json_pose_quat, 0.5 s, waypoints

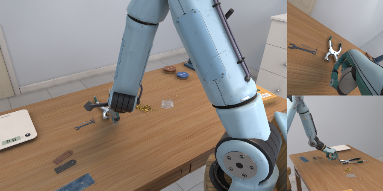R 666 -321 35, 9 -19 -98, 43 -88 21, 0, tips 18 35 106, 19 56 108, 6 44 65, -10 43 57, -22 42 52. Camera 395 399 581, 18 -85 -50, -98 -21 0
{"arm": {"position": [0.666, -0.321, 0.035], "rotation": [0.104, 0.969, 0.225, 0.022], "gripper": 0.000, "thumb": [0.018, 0.035, 0.106], "index": [0.019, 0.056, 0.108], "middle": [0.006, 0.044, 0.065], "ring": [-0.010, 0.043, 0.057], "little": [-0.022, 0.042, 0.052]}}

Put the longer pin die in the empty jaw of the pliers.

{"arm": {"position": [0.682, -0.369, 0.036], "rotation": [0.127, 0.921, 0.365, 0.053], "thumb": [0.019, 0.038, 0.105], "index": [0.020, 0.053, 0.106], "ring": [-0.011, 0.043, 0.057], "little": [-0.021, 0.042, 0.052]}}
